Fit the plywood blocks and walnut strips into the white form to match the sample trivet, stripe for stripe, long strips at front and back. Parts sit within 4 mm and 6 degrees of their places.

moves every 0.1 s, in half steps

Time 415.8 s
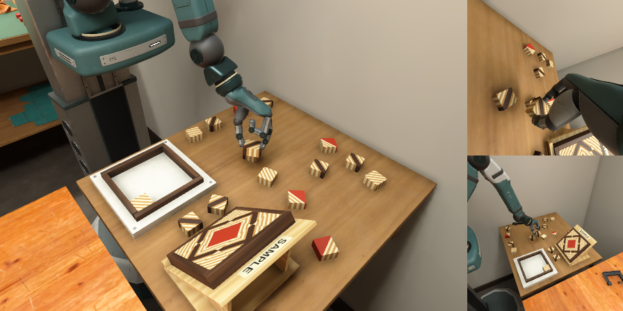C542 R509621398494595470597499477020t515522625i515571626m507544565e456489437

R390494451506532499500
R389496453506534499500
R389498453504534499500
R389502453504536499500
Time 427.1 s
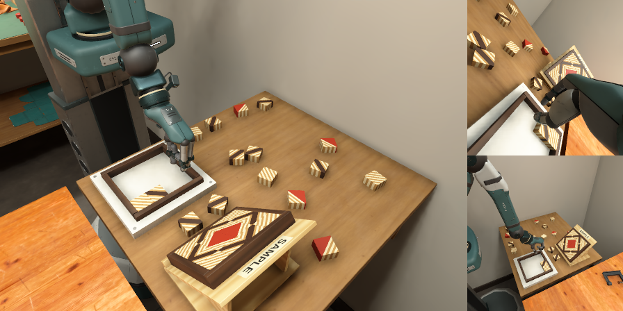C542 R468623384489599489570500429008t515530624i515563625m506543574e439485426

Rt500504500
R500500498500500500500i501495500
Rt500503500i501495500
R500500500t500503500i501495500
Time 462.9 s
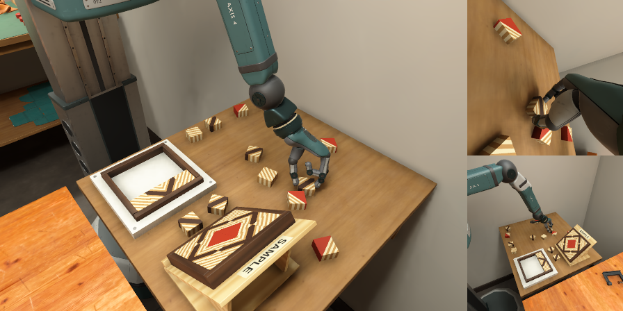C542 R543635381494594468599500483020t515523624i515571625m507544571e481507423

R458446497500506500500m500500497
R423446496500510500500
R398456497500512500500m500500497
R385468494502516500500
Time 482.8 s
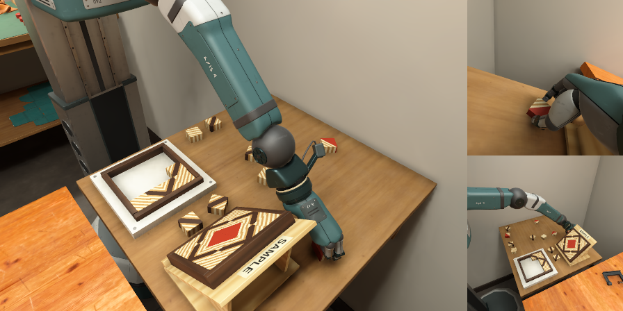C542 R544637338526596511539500408021t515521624i516571626m506544569e468533408

R502500500496488509500t500507499m500500497
R504500501492478517500
R504500501490472520500
R504500503488470520500m500501498
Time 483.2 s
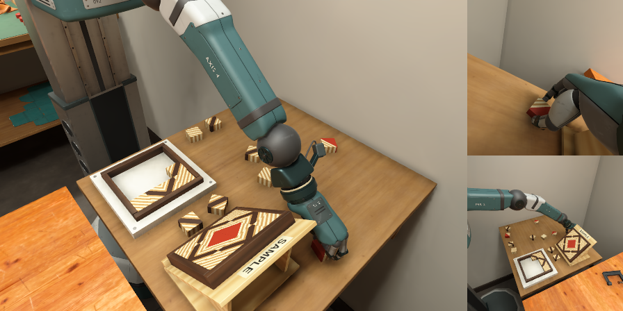C542 R544637338517598510549500413021t515521624i516571626m506544566e468536409

R504500503486470518500
R504502503486470518500
R504500503486470518500
R504500503487470516500
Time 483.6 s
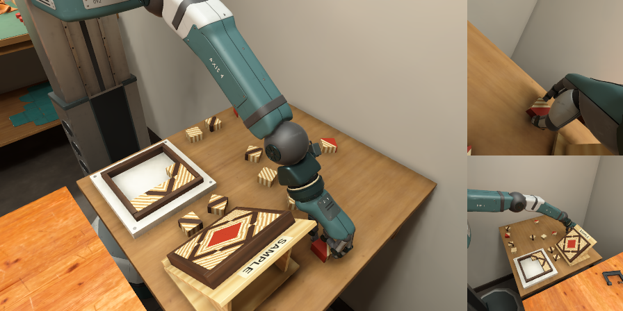C542 R545637339501600501569500427021t515521624i516571626m506545564e469539410

R504500503485470515500
R503502505483470513500
R501502506481470512500
R501502504481470512500
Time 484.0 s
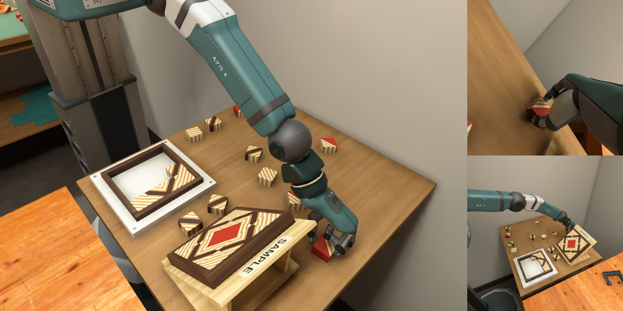C542 R545638339493599490582500442021t515521624i516571626m506545564e470538411

R501500504481470512500
R501502506480470510500
R501502506478472510500
R501498504480474508500
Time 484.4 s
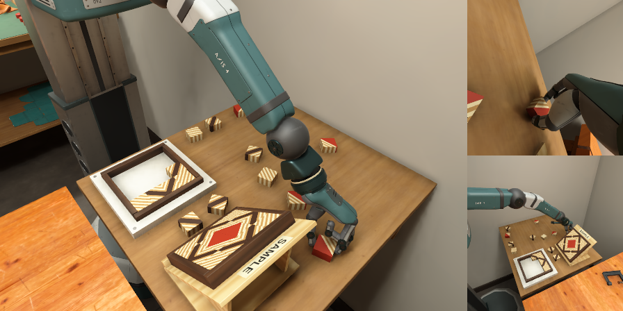C542 R545638339489596473592500461021t515521624i516571626m506545564e471535411

R500480502487484505500
R497458505
R485444525
R469442551502500500500
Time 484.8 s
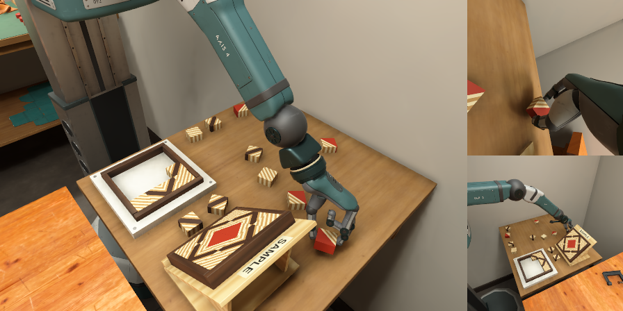C542 R544631341489593464596500471021t515521624i516571626m506545564e473522411

R450452571504502499500
R434466582506502499500
R421478586506504499500t502507499
R416484581506506499500
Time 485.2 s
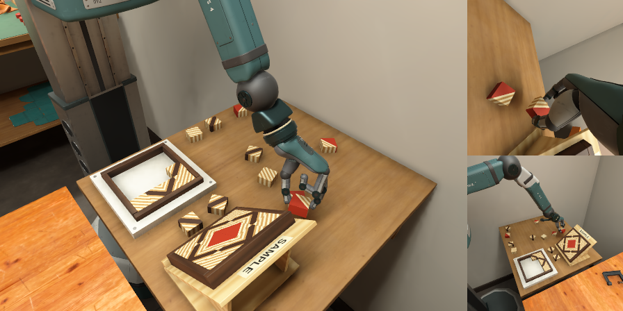C542 R531623358490594467595499470021t515521624i516571626m506545564e472498413

R409488575506508499500
R404492568506510499500
R400496561506512499500
R396498556506512499500
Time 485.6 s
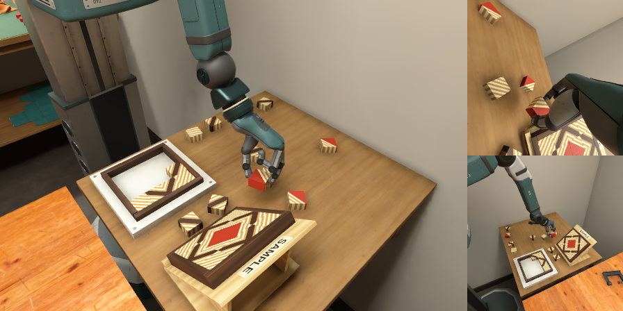C542 R511620373490595471593499464021t516521624i516571626m506545564e468486415

R392500547506514499500
R390502540506518499500
R387504534506520499500
R386508529504522499500
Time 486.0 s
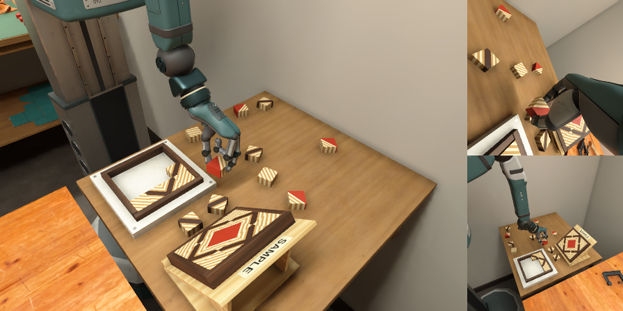C542 R491620381488596475589499454021t516521624i516571626m506545564e462481412

R385510523504524499500
R386512519504528499500
R393512515504528499500
R406514511504524499500
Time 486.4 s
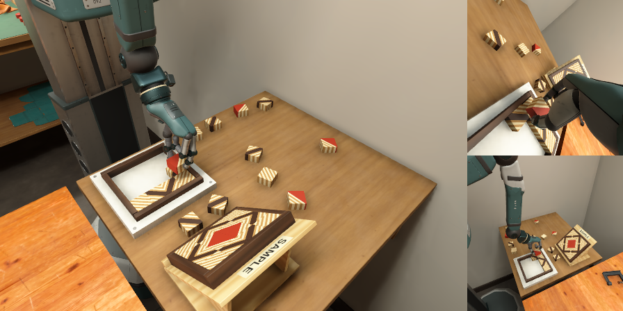C542 R465623387486597482578500437021t516521624i516571626m506545564e454483404

R427516507502520500500
R447516507502514500500
R473508505
R489502502500502500500t499507499
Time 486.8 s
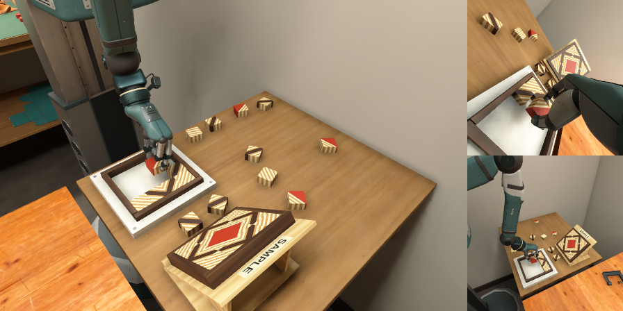C542 R454626389484598485570500429021t516521624i516571626m506545564e448487399

hold
hold
R500516500499494504500
R502532502498488508500
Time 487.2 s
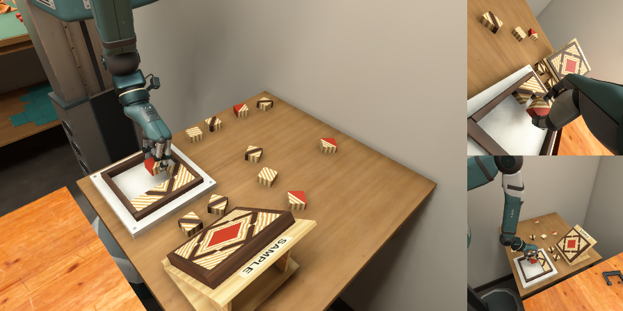C542 R454627389483597484571501430021t515522624i516571626m506545564e448488399

R504536503
R504532503
R504524503
R504516503t501505499i500495499
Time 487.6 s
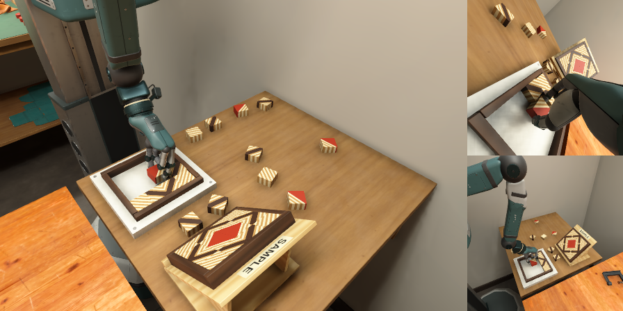C542 R454634390482597483574502433021t515522624i516571626m506545564e450495397

R504508503t500502500i500498500
R504502503498500498500t500499500i500501500
R501498504486500491500t500497500i500503500
R497494505473500484500t500495500i500505500
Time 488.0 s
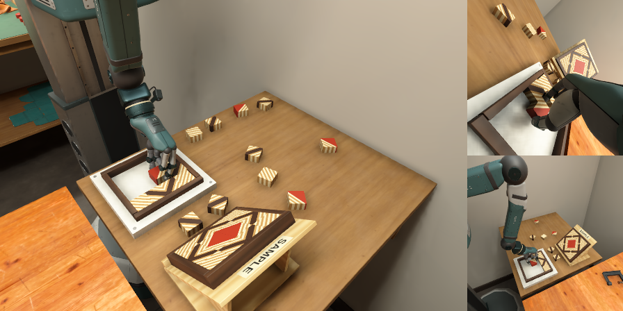C542 R455634390484597479574497433024t515520625i515572626m506545564e451498397

R497492505470504479500t500496500
R498492502474506478500t500499500m500499503
R504496489483506482500m500500506
R513498478492506488500m500500506
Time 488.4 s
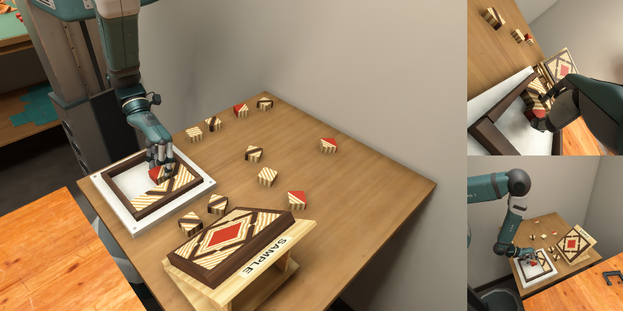C542 R455633390496593463570477433028t514517625i515576626m506544566e452509395

R517500477497504493500m500500506
R516500483
R508500489500500498500
hold
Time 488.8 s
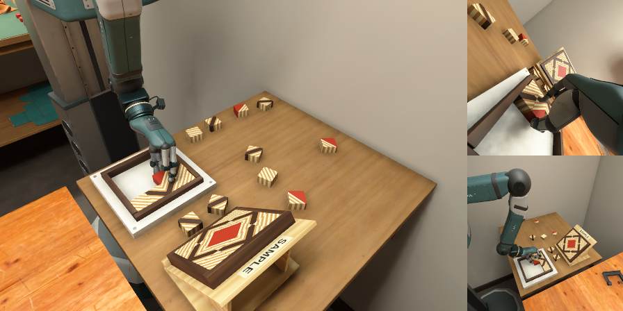C542 R458633386499592462568472432029t515516625i515576626m506544573e452508395

R500500498500500500500t501502500
hold
hold
R497498504
R496494509t500503499
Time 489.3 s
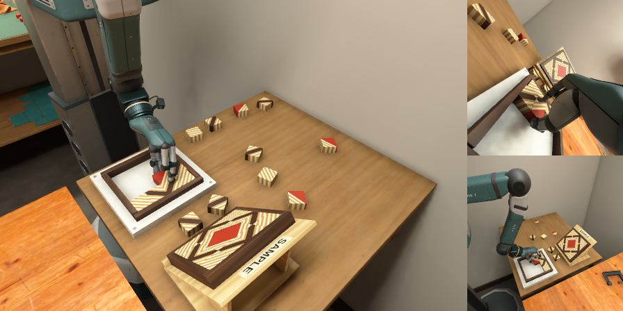C542 R458632386499592462568472432028t515517625i515576626m506544573e452508395

R500478512500498500500t500503499
R507462518502494502500t500501500
R526460542503484505500t500499500m500500501
R545466571505474505500
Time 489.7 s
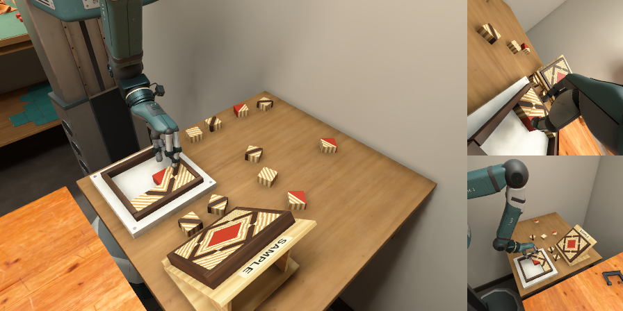C542 R461625393500593463573475437027t515518624i515576626m506544573e455502398

R559478590505466507500
R565486599504460509500
R566492604506458509500
R568496604506456509500
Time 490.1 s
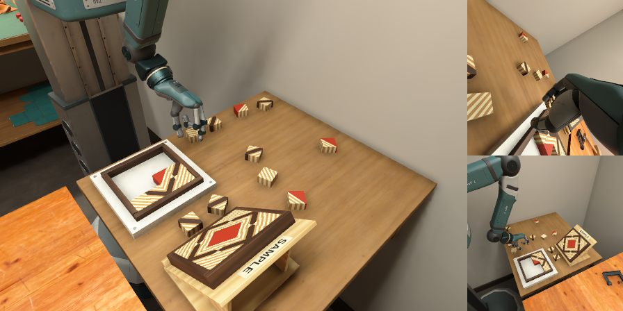C542 R474623413504594467590482460027t515518624i515576626m506544574e470497412

R570500606504454509500m500500501
R570502606504454509500
R570504606504454511500
R570508606504456511500
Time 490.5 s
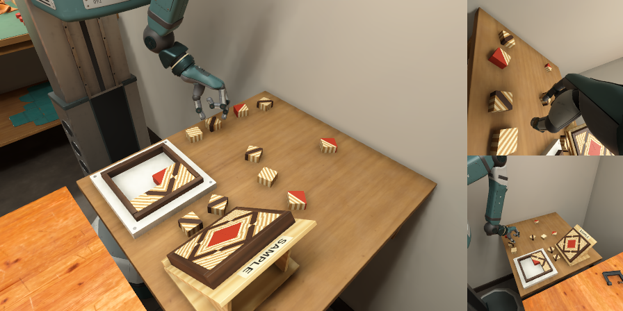C542 R489623435507595471599490491027t515518624i515576626m506544574e484493433

R570510606502456511500
R568514606502458511500
R563516599502464509500
R555516589500468508500
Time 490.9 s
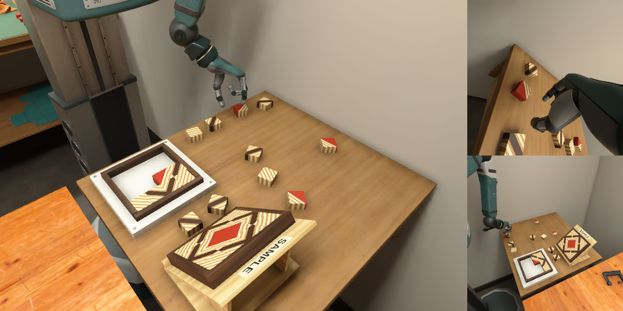C542 R502626455508596473598498519027t515518624i515576626m506544574e490489455

R543516570501476506500
R531516549501484504500
R517510528
hold
